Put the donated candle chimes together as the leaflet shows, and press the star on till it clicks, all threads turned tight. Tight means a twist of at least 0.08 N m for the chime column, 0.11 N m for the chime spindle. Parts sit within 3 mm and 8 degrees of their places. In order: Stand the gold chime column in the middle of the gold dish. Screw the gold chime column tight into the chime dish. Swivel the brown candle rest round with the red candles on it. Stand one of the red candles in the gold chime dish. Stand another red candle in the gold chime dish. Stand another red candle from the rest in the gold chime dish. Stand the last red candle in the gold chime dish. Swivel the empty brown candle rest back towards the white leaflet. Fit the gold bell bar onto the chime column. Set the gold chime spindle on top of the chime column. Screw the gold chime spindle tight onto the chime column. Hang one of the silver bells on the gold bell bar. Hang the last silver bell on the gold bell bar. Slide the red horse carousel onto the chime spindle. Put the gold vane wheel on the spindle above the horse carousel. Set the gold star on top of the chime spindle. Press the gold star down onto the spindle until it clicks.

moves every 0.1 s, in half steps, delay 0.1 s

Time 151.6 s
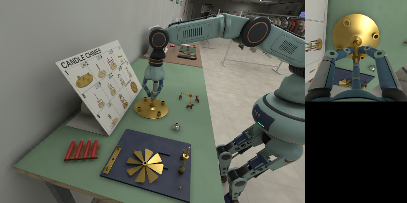C533 R503586393500600500588500453013t500485647i513507646m488507647e588511399

R502500500500620500500t500509496i490495495m510493494
R502500500500622500500
R502498500500620500500
R502498500500622500500
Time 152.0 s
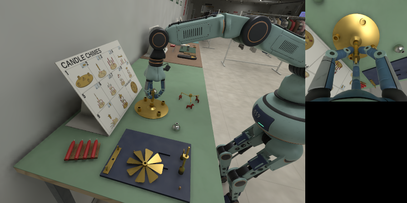C533 R503586393500600500506500400013t500485647i513507646m488507646e588510399

R502500500500618500500
R502500500500618500500
R502500500500622500500
R502500500500622500500
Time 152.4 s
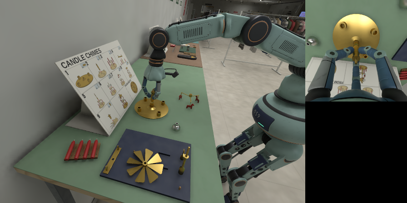C533 R503586393500600500426500433013t500485646i512508646m488507646e588510398

R502500498498618500500
R502500498498620500500
R502500498500622500500
R500500498500620500500
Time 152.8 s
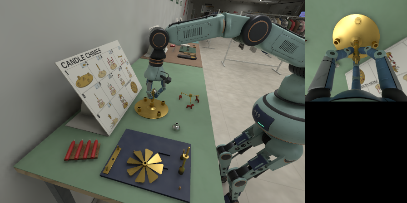C533 R503586393500600500400500504013t500486646i513508646m488507646e589510399

R500500498500620500500
R500500498500620500500
R500500498500620500500
R500500498500620500500
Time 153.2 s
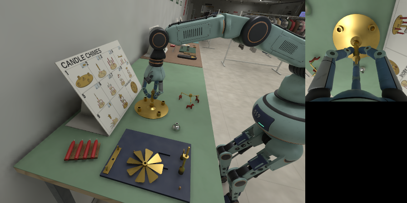C533 R503586393500600500450500587013t500486646i513508646m488507646e588511398

R500500500500620500500
R500500500500620500500
R500500500500620502500
R500500500500620502500
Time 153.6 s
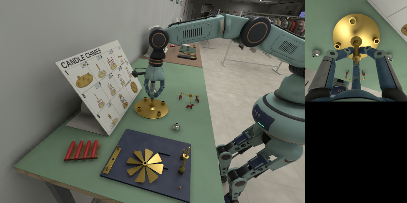C533 R503586393501600500527500596013t500486646i513508646m488507646e588511399

R500500500500622500500
R500500500500614500500
R500500500500574500500
R500500500500530500500i490494494m509492494
